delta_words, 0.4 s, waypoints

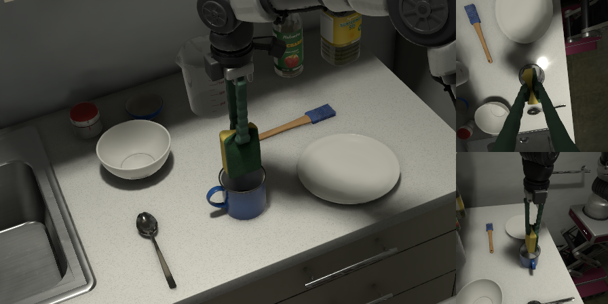R -50 865 1008, -1 100 1, 40 1 -92, 7. Camera 1055, -5 67 74, 100 8 0

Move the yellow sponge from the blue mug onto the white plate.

R right 139 down 1 away 44 tipaway 0 close 7
